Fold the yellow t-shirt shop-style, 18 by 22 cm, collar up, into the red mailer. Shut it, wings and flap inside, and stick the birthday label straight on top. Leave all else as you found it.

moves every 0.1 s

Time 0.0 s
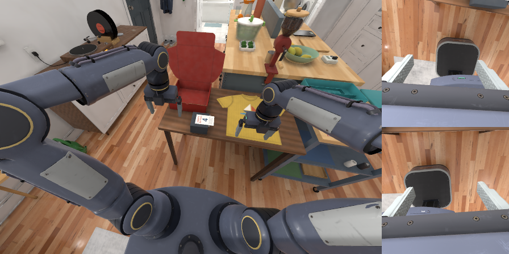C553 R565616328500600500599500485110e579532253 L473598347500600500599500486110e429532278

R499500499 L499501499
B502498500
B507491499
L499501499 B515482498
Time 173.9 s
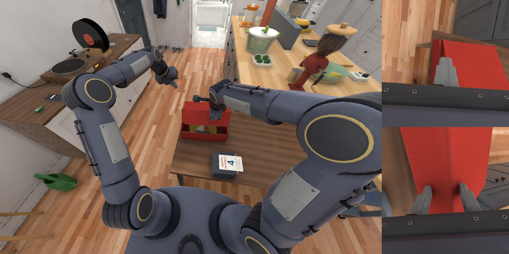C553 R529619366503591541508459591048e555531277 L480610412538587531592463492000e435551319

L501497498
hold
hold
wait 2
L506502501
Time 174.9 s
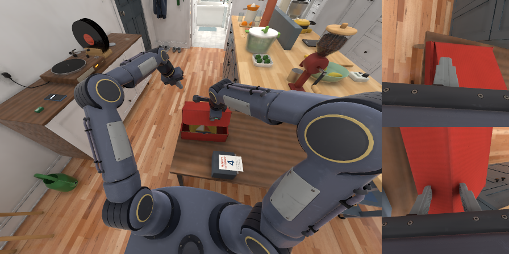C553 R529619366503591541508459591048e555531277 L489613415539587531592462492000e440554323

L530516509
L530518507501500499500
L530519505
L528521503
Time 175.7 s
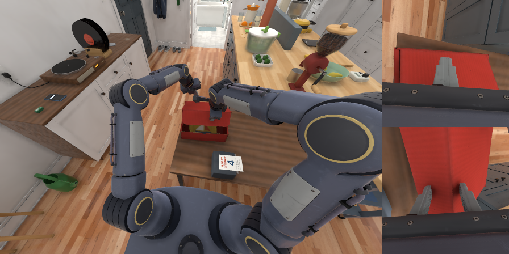C553 R529619366503591541508459591048e555531277 L512632419540586532591460492000e454563333

L517527499
L510521500
L505516500
L502507500
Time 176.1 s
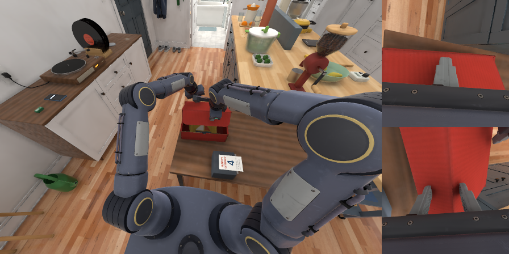C553 R529619366503591541508459591048e555531276 L518642420540586532591460492000e457568335

hold
hold
L500500499
hold
R500501500502500500500 L500501498
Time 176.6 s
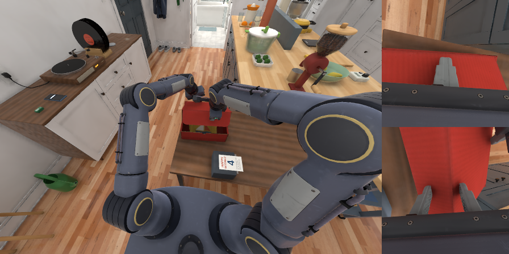C553 R529619366503591541508459591048e555531277 L518643420540586532591460492000e457568336

R500503500503500499500 L500501498
R500505500505500499500
R500507500506500499500
R500507500505500500500 L500501499
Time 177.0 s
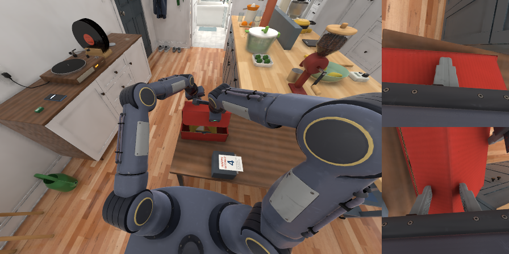C553 R529621366504589546507454588048e553531275 L518643419540586532591460492000e457568336

R500507500504500500500 L500501499
R500507501504500500500
R500508501 L500502499
R500507502
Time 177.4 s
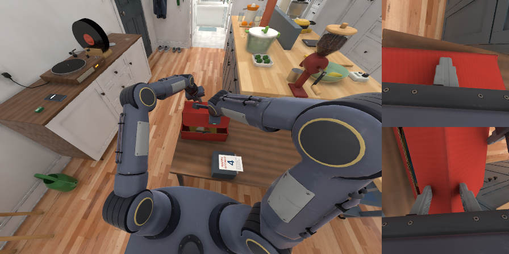C553 R529624366504586550507450586048e551531276 L518643420540586532591460492000e457568336

R500507502501500500500
R500507502 L500502499
R500507502
R500506503500499500500
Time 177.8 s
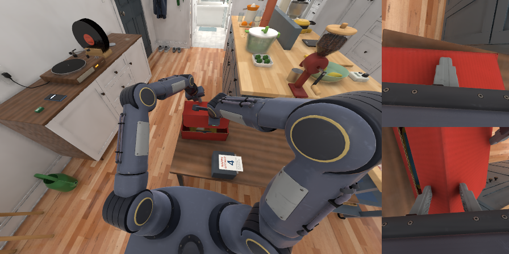C553 R529627367504586550507449586049e550532277 L518643420540586532591460492000e457568336

R500504503 L500502499
R499501502500500500500
R499500501
hold
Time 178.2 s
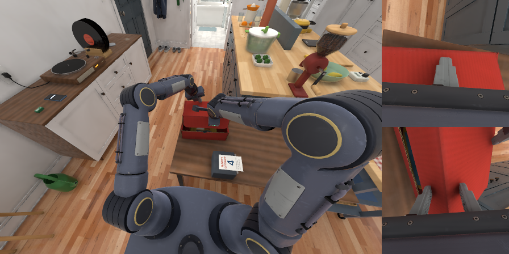C553 R529628368504587550506450586049e550532279 L518643420540586533591460492000e457568336

hold
R499502501 L500502498
R499504502501500500500 L500503498
R500507503502500500500 L500504497
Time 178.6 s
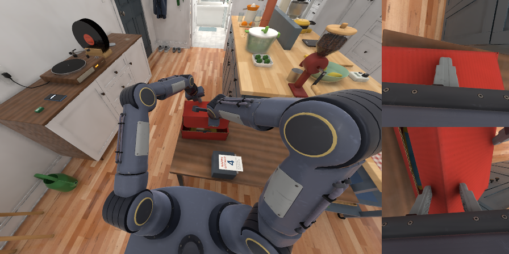C553 R529630368504586550506450586049e549532279 L518644420540585533591460492000e457568336

R500509503
R500510501503500500500 L500504497
R500510501505500500500
R499509500506500500500 L500504497
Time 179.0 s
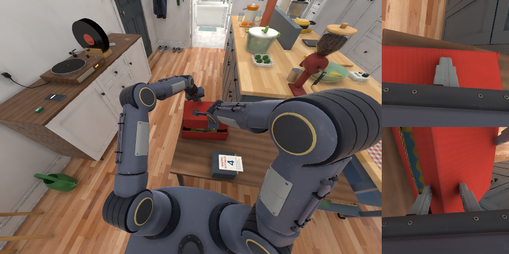C553 R529634368504584554506446584049e546533280 L518644420540585533591460492000e457568336

R499508500506500500500
R499506499505500500500
R500503500504499500500 L500503498
R500501500
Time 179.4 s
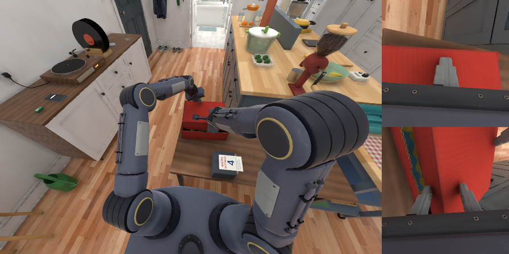C553 R529637367503581558505442581048e540534279 L518644419540585533591460492000e457568336

R500500501 L500503498
hold
hold
R499501501 L500502498
R499502500
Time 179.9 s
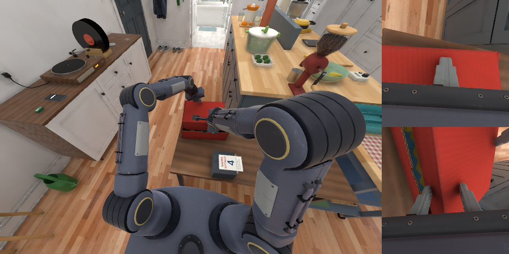C553 R529637367503581558505442581049e539534279 L518645419540585533591460492000e457568336

R499504498
R498505496 L500502497
R498504494500499500500
R499503493499499500500 L500502498
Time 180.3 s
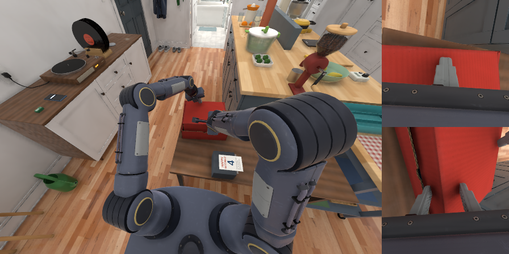C553 R528639365503581558504442581049e537534279 L518645419540586532591460492000e457568336

R499503492498500500500
R499503492 L500503498
R500504492498500500500
R500505493
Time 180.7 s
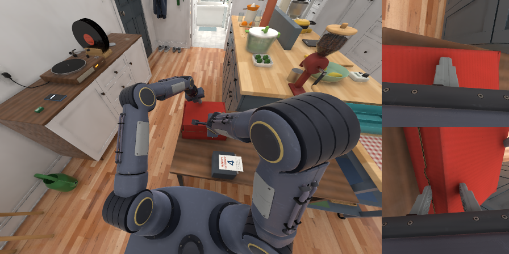C553 R528641362503583556504444583048e537534278 L518645419540586532591460492000e457568336

R500507494499500501500 L500503499
R500508494498500500500
R500508495 L500503499
R500507497499500500500
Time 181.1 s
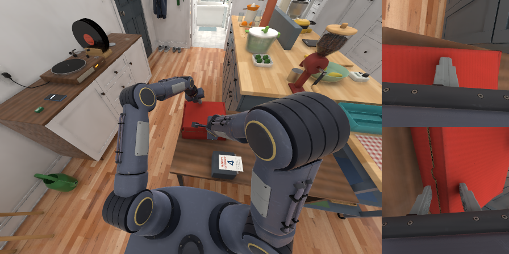C553 R528645361503584554504445584048e535535279 L518646419540586532591460492000e457568336

R500507498499500500500 L500503499
R500508498
R500508499499500501500 L500503499
R500507499
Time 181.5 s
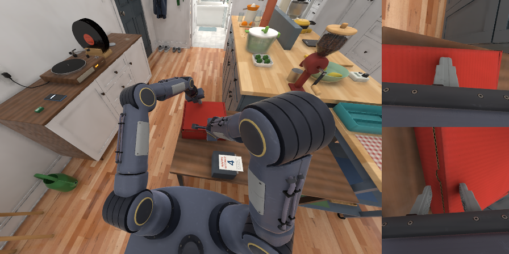C553 R528648360502585553505447584048e534536281 L518646419540586532591460492000e457569336

R500505499499500500500
R500504499 L500502499
R500502499
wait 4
R501500499
hold
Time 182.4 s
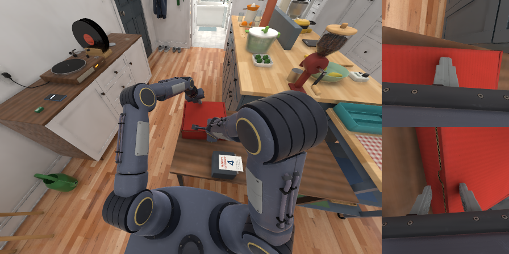C553 R528649360503585553505447585048e533537283 L518646419540586532591460492000e457569336

hold
R501502500
R501503500
R500503499 L500502499
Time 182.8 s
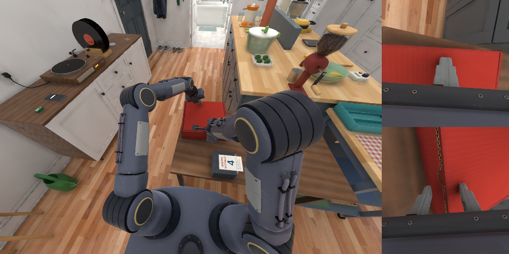C553 R528650360503585553505447585048e533537283 L518646419540586532591460492000e457569336

R500503499
R500504499
R500503499
R500502499
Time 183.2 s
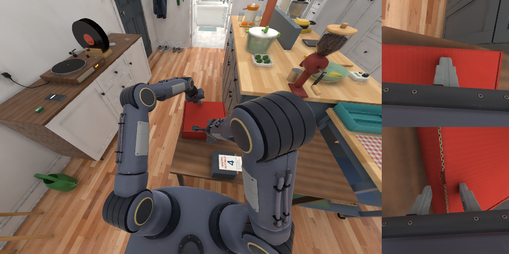C553 R528652360503585553505447585048e531538284 L518647419540586532591460492000e457569336

hold
hold
hold
R500497498
R500494496
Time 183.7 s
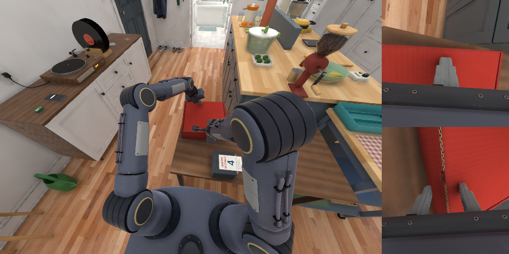C553 R528651360503585553505447585048e531538283 L518647419540586532591460492000e457569336

R500490494 L500502499
R499487493
R499486492 L500502498
R499485492 L501502496
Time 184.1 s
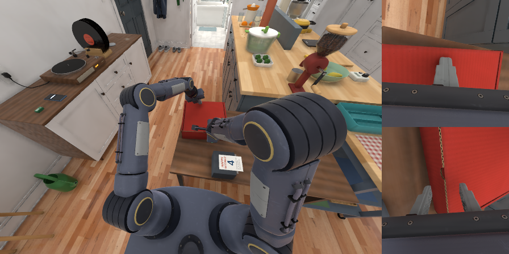C553 R528646357503585553505447585048e535535279 L518647419540585532591460492000e457569336

R500486492 L501502494
R500487492501498500500 L502502491
R501488493502496500500 L503502490
R502489493502495500500 L503502491
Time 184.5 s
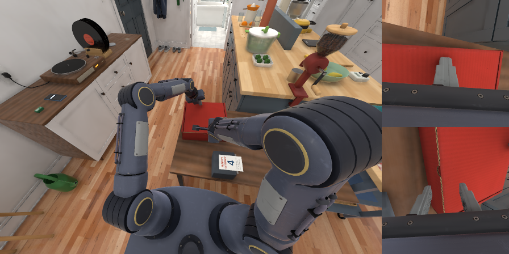C553 R528641354501584554502446584048e539532274 L518647416540586533591460492000e457567335

R503489493502494500500 L503502491
R504490493502494500497 L502502491
R506490494502494500500 L502502491
R508491494502494500500 L503502491
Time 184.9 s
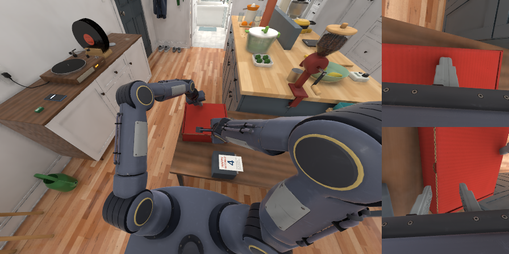C553 R530636352496582556494443582048e546530269 L519647413540585533591460492000e456565334

R508492494502494500500 L503502491
R507494495502495500500 L503502491
R506495496501497500500 L502502492
R505497497501498500500 L502502494
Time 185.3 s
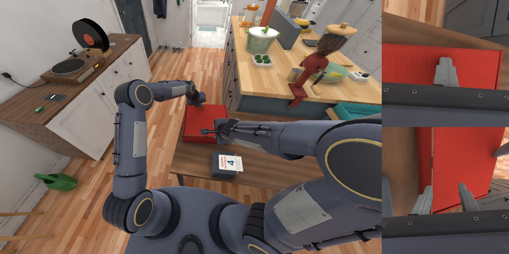C553 R533634350492581558489442580045e553528266 L519647411540585533591460492000e456563333

hold
R500499499500499500500
L501502497
hold
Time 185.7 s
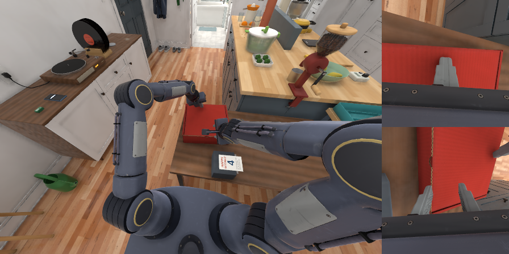C553 R533634350491581558488441580045e555528266 L520647411540586533591460492000e456563332

hold
R502499497501499500500 L501500497
R505498495501497501500 L501498497
R507497493501495501500 L501495497
R509496491502493501500 L501492498
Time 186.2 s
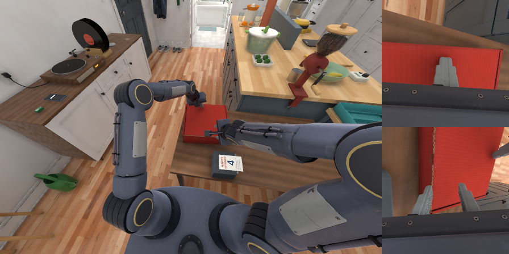C553 R535633348488580558485441579045e559528264 L520646410540586532591460492000e456562332

R511496488503490502500 L501489498
R513495487503489502500 L501488498500501501500
R512496489502491502500 L501490498500503502500
R508497492502494501500 L500493497501506502500
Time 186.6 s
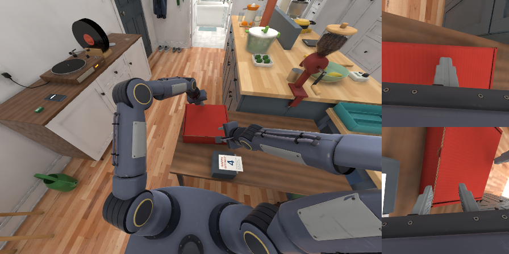C553 R540632344477578559476437574045e575530259 L520642409539586531592462490000e456561331

R506498493502495501500 L500495497501507502500
R506498492501494501500 L500495497501507503500
R507499493501494501500 L501495498502507503500
R506499494502495501500 L501496497501507503500
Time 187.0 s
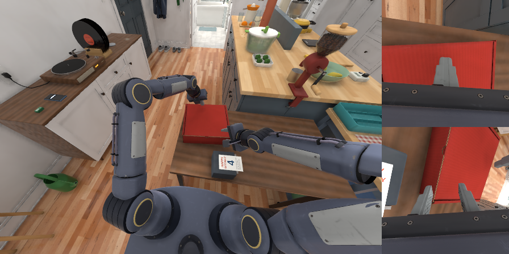C553 R543631341472576558471435570045e584532255 L520640408539587529592466480000e456561331

R505498494502495501500 L500496497501507503500
R505498494501495500500 L500496497501507503500
R506499494501495500500 L500495498501507502500
R506499493501494501500e510505492 L500496497501508503500
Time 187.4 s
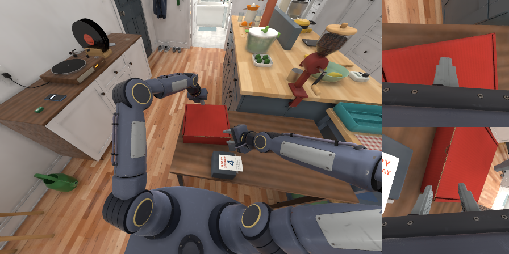C553 R545630339467575558466433567045e589534252 L521638408538589526590470470000e456561331

R506498493502494501500 L501496497502508503500
R506498493502494501500 L501495497502508503500
R507498492502493501497 L500494497502509504500
R509498491503492502500 L501494495502511505500
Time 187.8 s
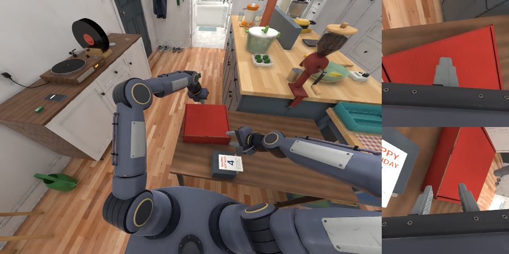C553 R548630336461573556461431562045e593536248 L521636407537590523587475458000e456561331

R511498488503490502500 L502493494502514506500
R513498486503488502500e527517482 L502492494502516507500
R513497486504488502500e531522481 L502492494503517507500
R513498486504488502500e531525481 L502491493503518507500
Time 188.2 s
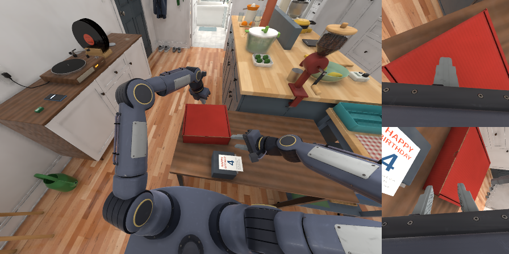C553 R553629331449568552454427551042e604543240 L522634405533593519577485438000e458562331

R513498487503488502500e528527482 L502492492503518507500
R512499487503488502500e527529484 L502493493502517507500
R511499487503488503500e527531484 L502493492502517507500
R510500487503488503500e526533487 L503493492503517506500
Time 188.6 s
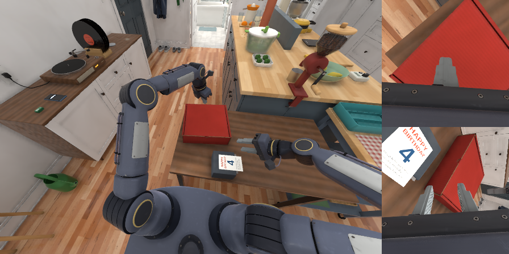C553 R558629326438564546449423539042e615556232 L523631402527595514559495420000e460562332

R511501487502488504500e526538488 L502494492503517507500
R510502487502489505500e524539490 L502494492503517507500
R510503488502488505500e523541493 L503495491503517507500
R509505488502488504500e521541496 L503495491503517507500
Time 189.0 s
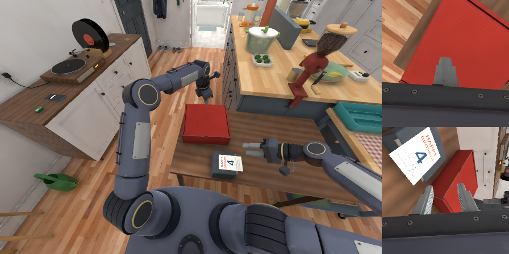C553 R563630321427558536449418526042e626573228 L524628398521597512537504407000e463561331

R509506488502489505500e518543497 L503495491503517507500
R508506488502489505500e515542498 L503496491503516507500
R508506489502489504497e512541501 L503497491502516507500
R507506491501490503500e510536502 L503498492502514506500
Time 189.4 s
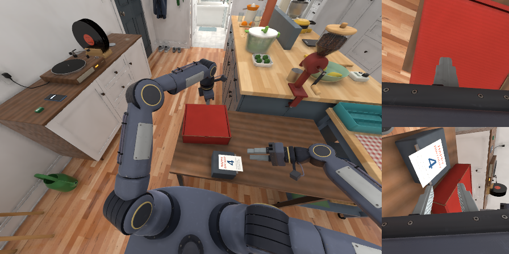C553 R567633316418551524451414515042e632591226 L526627395513598512512510401000e466561330

R506506492501492503497e507532503 L502498493502512505500
R504504493501494503497e504523502 L501498494502509503500
R502503495501495502500e503517503 L500499495501507502500
R501501497e502512502 L500499497
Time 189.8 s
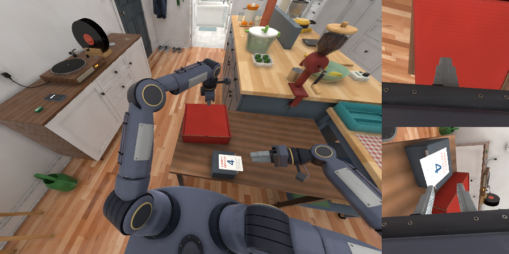C553 R570635313413547517454412509039e635601227 L527626393509599513496513401000e467560329

L500499498500501501500
hold
hold
hold
hold
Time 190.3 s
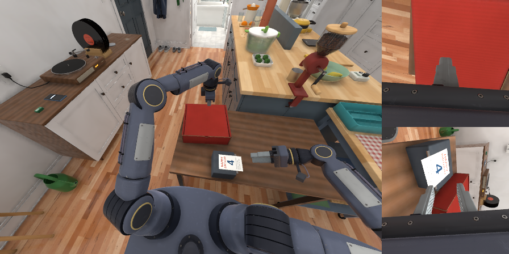C553 R570635313413547516454412509039e635603227 L527626392508599513495513401000e467560329

hold
R498498499 L498500500
hold
R498499500
hold
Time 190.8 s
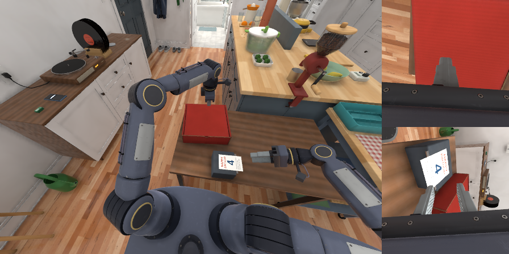C553 R570635313413547516454412509039e635603227 L527626393509599513495513401000e467560329

hold
R499500499500499501500
R500502498501499502500e501515501
R500504498501499503500e501522500
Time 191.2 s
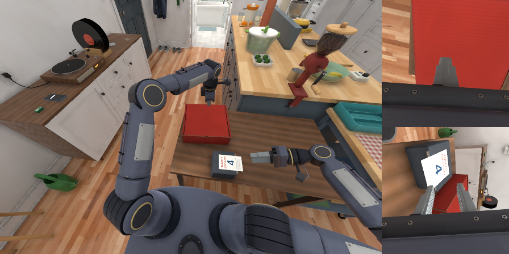C553 R570636313412545515456411508039e635605227 L527626393509599513495513401000e467560329

R500505498501499504497e501524499
R500505498501499506500e500524499
R500507497501499506500e499526499 Le498498502
R500508497501498507500e498529499
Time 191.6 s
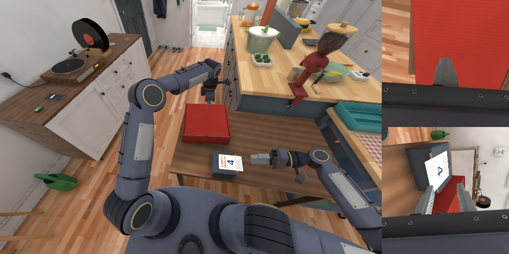C553 R570639312408537514463407506039e635616226 L527626392509599513495513401000e467561329

R500508498501498507500e497530501
R500508498500498506500e496532502 L498500499
R499507498501498506500e494532502
R498507498501498506495e493531501
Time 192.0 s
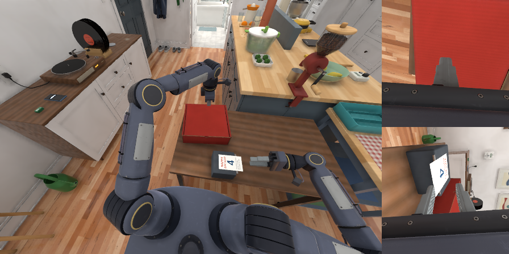C553 R570642312405527512473404504032e633630227 L527627392509599513495513401000e467560329

R499508498501499507500e492529502
R499507498501499507500e491528502
R499507498501498506496e490528503
R499507499501498506500e490527504
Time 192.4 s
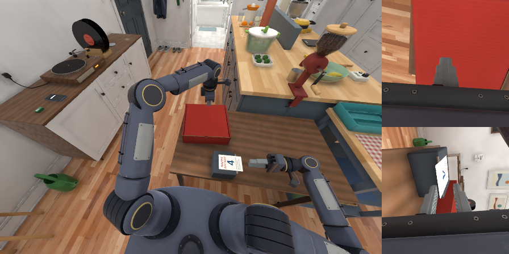C553 R570646311402517510483402502028e629643227 L527627392509599513495513401000e467560330

R498507500501499507500e489526504
R495507500501500507500e488525502
R492506499501500506497e487524502
R491505500501500505500e488520502
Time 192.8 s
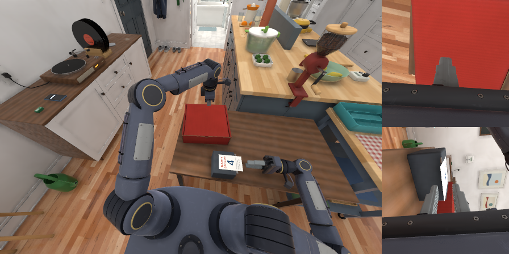C553 R568649311401507510493400501025e624654228 L527626392509599513495513401000e467560329

R491504500500500505500e490516502
R493504500500500504500e493511502 L499500499
R495503500e495508502
R497501499500500501500
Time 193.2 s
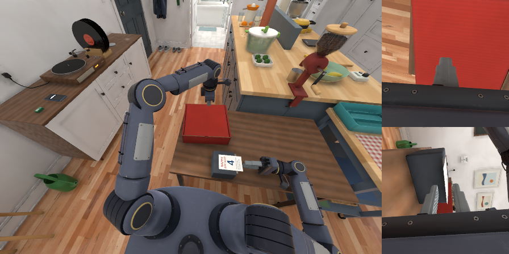C553 R566651312401502510498400501025e620659228 L527627392509599513495513401000e467560329

R498499499
hold
hold
R497499500
R495500500501500500497
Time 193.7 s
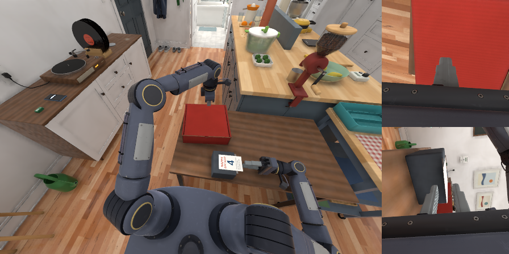C553 R565650312401502510498400501025e620659228 L527627392508599513495513401000e467560329

R494500500
R493499500
R492499500
R492499500
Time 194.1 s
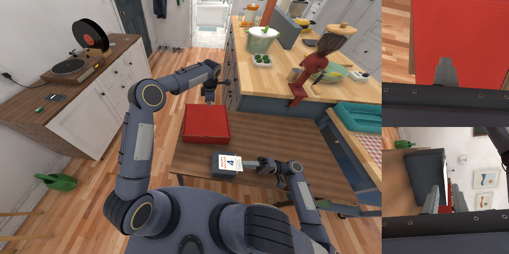C553 R563651312400501510499400500022e619660229 L527627392509599513495513401000e467560329

R492499500
R492499500
R493500500
R495500499500500501500
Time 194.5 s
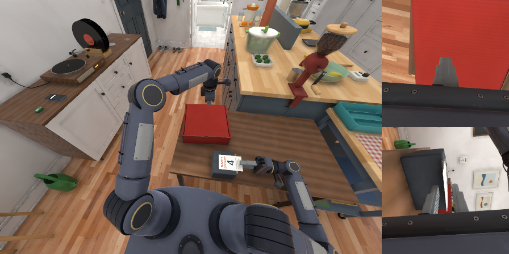C553 R560651312400501510499400500022e619661229 L527627392509599513495513401000e467560329

hold
R499499499500500500500
R499499500500500499492
hold
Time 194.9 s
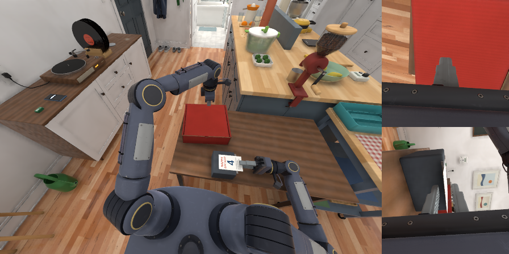C553 R559651312400501510499400500022e619661229 L527627392509599513495513401000e467560329

R499499499500500500500
hold
R499500499500500500494
hold
